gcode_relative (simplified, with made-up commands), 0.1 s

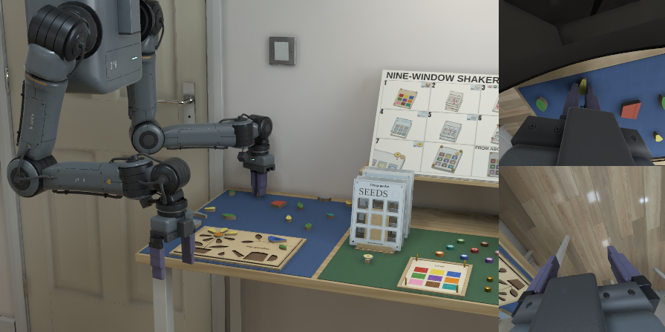R 300 -280 65, 0 0 -100, -34 -94 0, 94. L 326 465 17, 0 0 -100, 84 -54 0, 15. Base. Camera 835 -1777 720, -23 94 -26, 97 23 0

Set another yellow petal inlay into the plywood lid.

T2 G91 G1 X0.1 Y0.0 Z1.0 A0.0 B0.0 C0.0 S0.0
